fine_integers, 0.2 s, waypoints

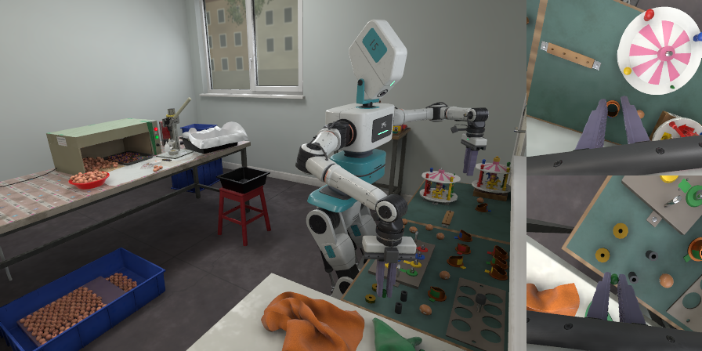R 429 -592 825, 0 0 -100, 82 57 0, 14. L 440 287 942, 0 0 -100, -57 82 0, 26. Base. Camera 705 -1366 1448, -65 69 -33, 74 67 -4
42868,-59175,82465,14534,27804,38,1382,43972,28748,94218,9383,-29963,27,2588,0,0,0

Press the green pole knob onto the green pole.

42541,-56112,86330,14551,27823,26,0,43989,28772,94179,9379,-29965,26,2588,-5,9,4
